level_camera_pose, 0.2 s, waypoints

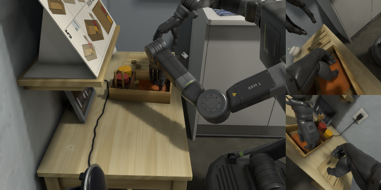R 106 503 1207, 0 100 0, -99 0 -17, 45, tips 15 17 125, 21 77 125, 4 77 125, -12 78 121, -28 80 109. L 78 618 1059, -1 100 -6, -14 -6 -99, 24, tips 15 -27 124, 21 -65 125, 4 -66 125, -12 -66 122, -28 -69 109. Base. Camera 641, 0 53 85, 100 0 0
R527626552500600500401500483045t500500500i500500500m500500500r500500500l500500500 L519654515499600494486494401024t500500500i500500500m500500500r500500500l500500500 B500500500

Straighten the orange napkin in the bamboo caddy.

L519652514499600493486493401025i500498500m500499500
